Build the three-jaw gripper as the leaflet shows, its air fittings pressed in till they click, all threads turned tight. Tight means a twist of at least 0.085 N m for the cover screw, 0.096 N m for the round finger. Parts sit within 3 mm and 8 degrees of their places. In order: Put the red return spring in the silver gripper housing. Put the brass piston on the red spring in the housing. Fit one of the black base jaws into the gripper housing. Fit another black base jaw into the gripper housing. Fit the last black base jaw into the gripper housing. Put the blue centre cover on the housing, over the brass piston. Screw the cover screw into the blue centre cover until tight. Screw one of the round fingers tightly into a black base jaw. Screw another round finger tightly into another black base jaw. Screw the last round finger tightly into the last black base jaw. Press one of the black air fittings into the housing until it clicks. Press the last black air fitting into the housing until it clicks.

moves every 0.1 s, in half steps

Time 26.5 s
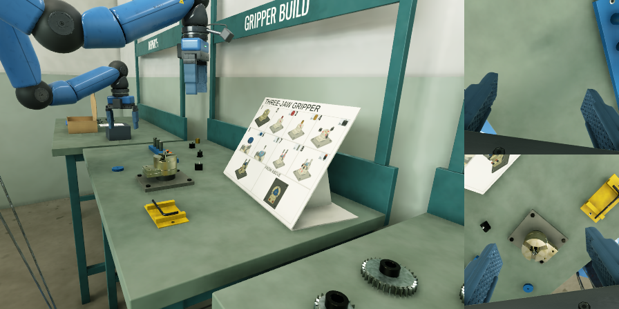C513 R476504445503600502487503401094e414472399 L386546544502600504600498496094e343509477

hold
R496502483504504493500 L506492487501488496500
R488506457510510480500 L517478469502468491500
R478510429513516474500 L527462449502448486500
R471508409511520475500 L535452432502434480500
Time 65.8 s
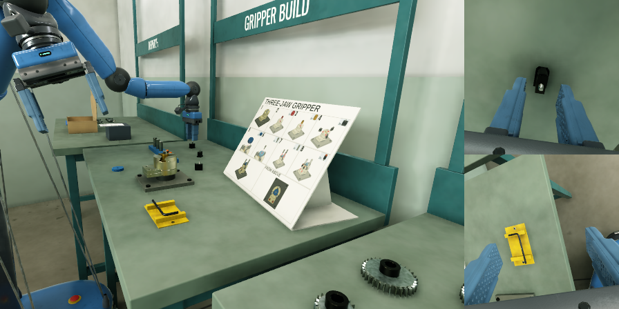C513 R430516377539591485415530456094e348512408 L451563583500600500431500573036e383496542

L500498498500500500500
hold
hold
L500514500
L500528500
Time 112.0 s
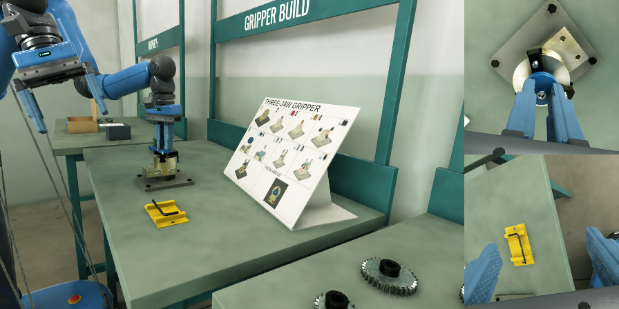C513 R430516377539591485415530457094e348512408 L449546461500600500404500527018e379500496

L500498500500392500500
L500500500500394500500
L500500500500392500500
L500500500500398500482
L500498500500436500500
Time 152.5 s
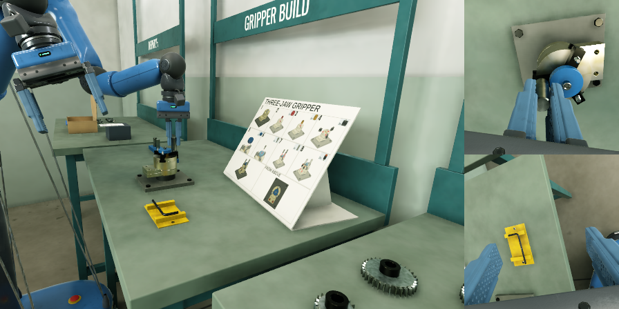C513 R430516377539591485415530457094e348512408 L455544465500600501401500488016e383498496

L500500500498610500500
L500500500498610500500
L500500500500608500500
L500500500500608500500
L500500500500610500500
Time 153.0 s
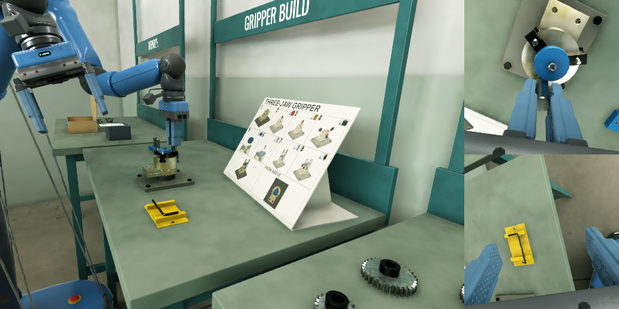C513 R430516376539591485415530457094e348512408 L455544465500600500439500579016e383498496

L500500500500610500500
L500500500500610500500
L500500500500610500500
L500500500500610500500
L500500500500608500500
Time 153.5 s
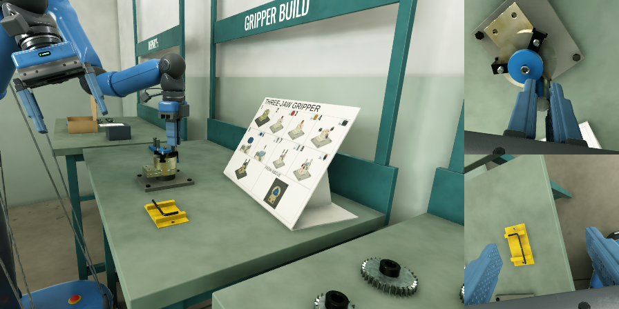C513 R430516376539591485415530457094e348512408 L455544464500600500538500592016e383498496

L500500500502608500500
L500500500502610500500
L500500500500610500500
L500500500500610500500
L500500500500610500500
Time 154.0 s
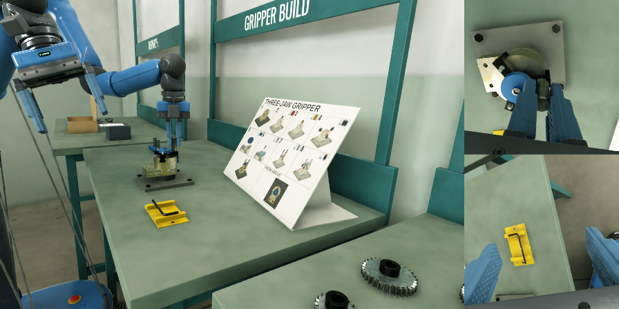C513 R430516376539591485415530457094e348512408 L455544464500600500599500514016e383498496

L500500500500608500500
L500500502500608500500
L500500502500610500500
L500500500500610500500
L500500500500610498500
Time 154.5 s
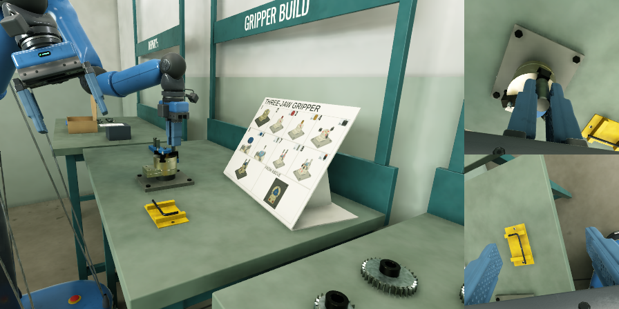C513 R430516376539591485415530457094e348512408 L455544464500600500562500422016e383498496

L498502500500610498500
L500502500500608500500
L500502500500602500510
L500502500500566500509
L500502500500526500500
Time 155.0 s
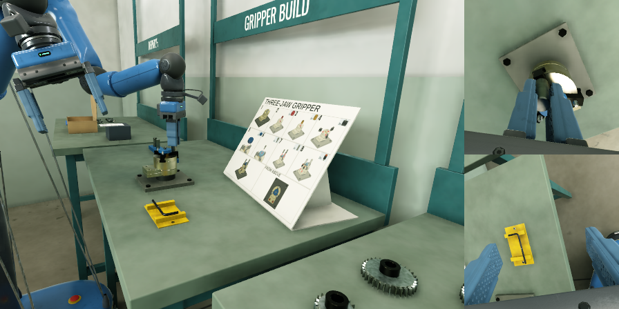C513 R430516377539591485415530457094e348512408 L455544465500600500486500401016e383498496

hold
hold
L500500500500500500500
hold
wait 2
L500498500500454500500
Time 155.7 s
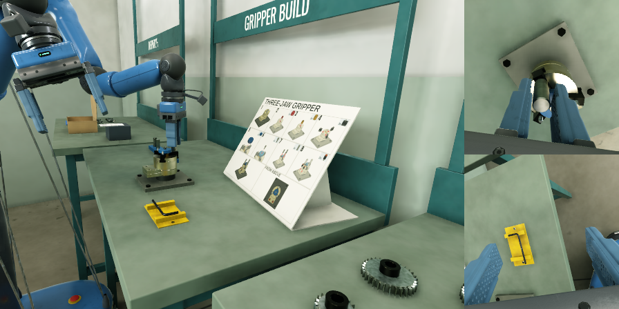C513 R430516376539591485415530457094e348512408 L455544464500600500484500401025e383498496

L500498500500408500500
L500498500500392500500
L498500500500390500500
L498500500500390500500
L500498500500390500500
